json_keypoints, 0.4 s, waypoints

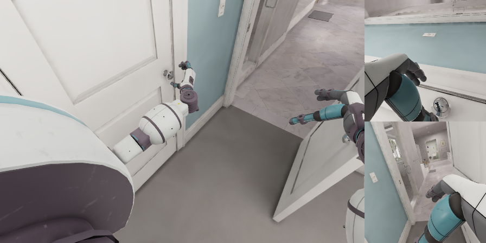R 687 40 1144, 25 72 -64, 96 -14 23, 119, tips 21 -14 152, 30 130 154, 6 130 155. L 733 655 967, 17 93 -33, -81 -5 -58, 85, tips 21 -5 154, 30 -111 155, 6 -111 154. Camera 108 53 1532, 50 46 -74, 67 -74 0
{"right": {"points": [656.5, -46.6, 1220.6, 620.0, 49.8, 1127.8, 754.1, 30.5, 1159.2], "thumb": [21.3, -13.5, 151.9], "index": [30.0, 129.5, 153.6], "middle": [5.7, 130.2, 154.5]}, "left": {"points": [712.8, 543.5, 1005.8, 690.7, 652.3, 936.3, 776.1, 657.7, 996.9], "thumb": [21.5, -5.4, 153.5], "index": [29.7, -110.8, 154.8], "middle": [5.9, -110.5, 154.5]}}

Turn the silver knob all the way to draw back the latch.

{"right": {"points": [656.4, -46.4, 1220.5, 619.9, 49.9, 1127.7, 754.0, 30.6, 1159.0]}, "left": {"points": [715.8, 595.9, 974.6, 698.9, 705.0, 908.6, 774.0, 709.8, 961.9], "thumb": [21.5, -10.4, 153.5], "index": [29.7, -103.8, 154.7], "middle": [6.0, -101.8, 154.5]}}
